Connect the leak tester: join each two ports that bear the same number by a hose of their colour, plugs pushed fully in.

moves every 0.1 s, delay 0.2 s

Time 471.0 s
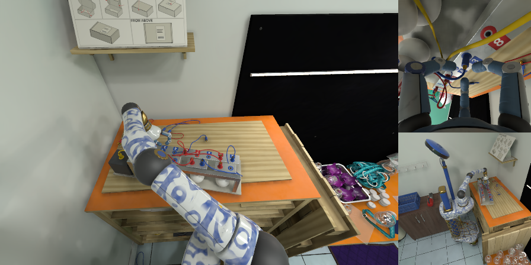C545 R454659382537593502510494599040t500471633i524514633m476514632e470590311 E497546

R498483502
R498477504i499500500
R498472507
R500471509
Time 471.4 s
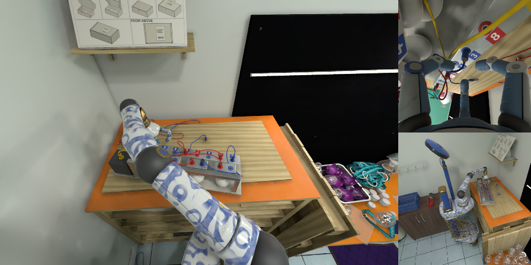C545 R453652384537593502510494599042t500471633i525515632m475514632e472589313 E497546

R502473509
R503480508
R502488505
R501495503
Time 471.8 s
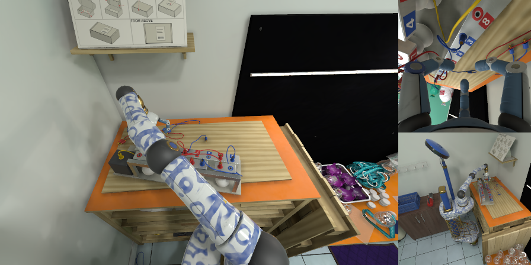C545 R453640387537593502510493599041t500471633i525515632m475514632e478591321 E497546

hold
hold
hold
R500495499t500501500
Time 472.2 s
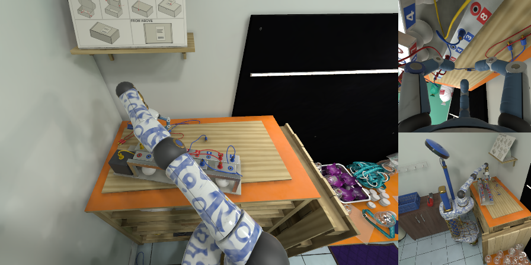C545 R453639388537593502510494599041t500471633i525515632m475514632e480593323 E497546

R501488500501500501500t500503499i497498499m503498499
R506477502505500504500t500502500i499499500m502499500
R511467504508500507500t500501500i499499500m502499500
R524464508506502508500t500499501m500500501
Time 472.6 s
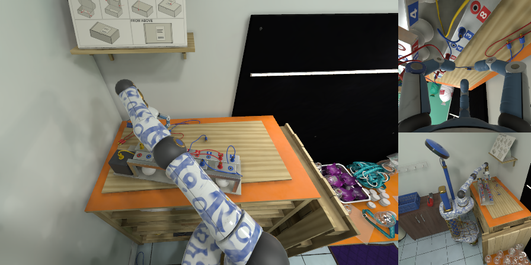C545 R455632389533594506511490599037t500474632i523514632m477513632e479586319 E497546

R540469518502506508500t500501500i499499500m501500500
R551484524499508508500t500503498i495497498m505497498e523483511
R555500525497509508500t500502500i499499500m501499500e524492517
R555514525498509509500t500502499i498499499m503498499e523494517
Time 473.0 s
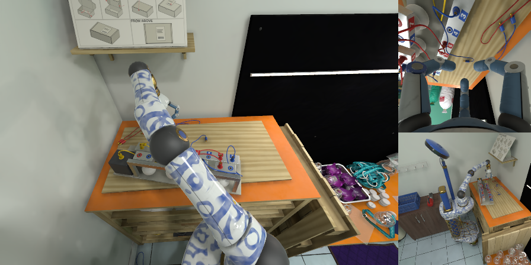C545 R469622396523597507519489598035t500475632i522513632m478512632e485573317 E497546

R553524524500509509500t500499501i501501501m499501501
R548534521501508509500t500499501
R542542519501506509500
R534549515501505507500
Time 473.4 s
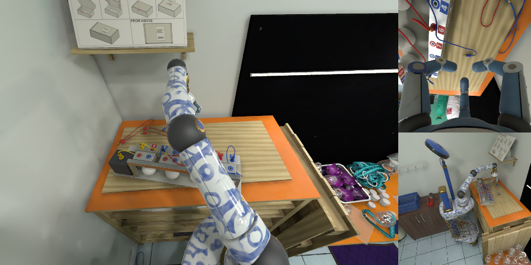C545 R491632406510599502533494594033t500475632i521512632m479512632e495571324 E497546

R525555511501504505500
R520558509501503504500
R519557509501503504500e504523516
R515549507501503503500
